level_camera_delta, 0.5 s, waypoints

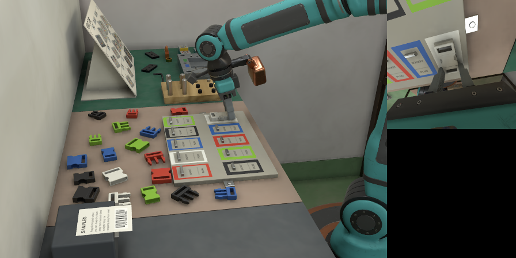R 106 586 1212, 24 97 1, -14 2 99, 33. Camera 614, 0 47 88, 100 1 0

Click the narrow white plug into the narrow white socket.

R501501500500500500515
